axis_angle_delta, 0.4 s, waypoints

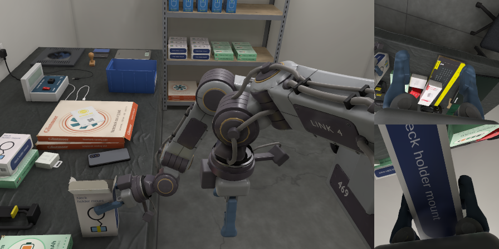R 570 -282 116, 94 -1 -34, 1 100 0, 59. L 308 -47 326, 0 0 -100, 0 100 0, 72. Base. Camera 410 318 726, -7 -84 -53, -100 6 4

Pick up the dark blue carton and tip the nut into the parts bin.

right position: -0.9 -1.1 6.9; rotation: 0.98 0.21 0.01 1.6; gripper: 5.7
left position: 0.0 0.0 0.0
base: 0.0 0.0 0.0
